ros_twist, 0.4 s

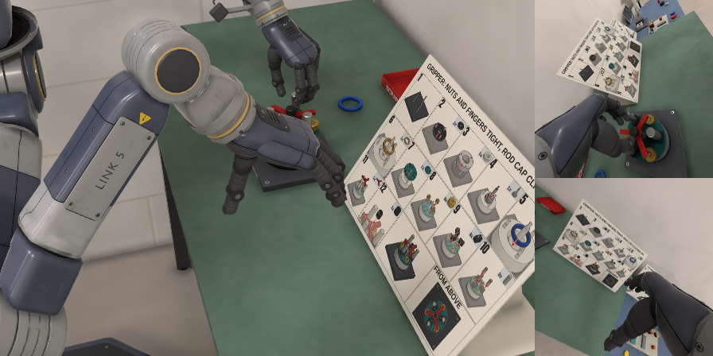R 375 -380 327, 0 0 -100, 100 0 0, 96, tips 15 -12 123, 21 106 124, 4 106 125, -13 107 122, -28 104 102. L 534 80 149, 0 0 -100, -50 87 -1, 28, tips 15 -25 125, 24 -68 126, 6 -68 125, -10 -41 66, -22 -39 60. Base. Camera 199 -973 865, 20 74 -64, 96 -28 -2

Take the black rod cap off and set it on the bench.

right_twist: {linear: {x: 0.000, y: 0.000, z: 0.000}, angular: {x: 0.00, y: 0.00, z: 0.00}}
right_gripper: {position: 0.096}
right_thumb: {thumb_x: 0.000, thumb_y: 0.000, thumb_z: 0.000}
right_index: {index_x: 0.000, index_y: 0.000, index_z: 0.000}
right_middle: {middle_x: 0.000, middle_y: 0.000, middle_z: 0.000}
right_ring: {ring_x: 0.000, ring_y: 0.000, ring_z: 0.000}
right_little: {little_x: 0.000, little_y: 0.000, little_z: 0.000}
left_twist: {linear: {x: 0.001, y: -0.001, z: -0.011}, angular: {x: 0.00, y: 0.00, z: 0.00}}
left_gripper: {position: 0.026}
left_thumb: {thumb_x: 0.000, thumb_y: 0.003, thumb_z: 0.001}
left_index: {index_x: 0.000, index_y: 0.000, index_z: 0.000}
left_middle: {middle_x: 0.000, middle_y: 0.000, middle_z: 0.000}
left_ring: {ring_x: 0.000, ring_y: 0.000, ring_z: 0.000}
left_little: {little_x: 0.000, little_y: 0.000, little_z: 0.000}
cmd_vel: {linear: {x: 0.000, y: 0.000}, angular: {z: 0.000}}
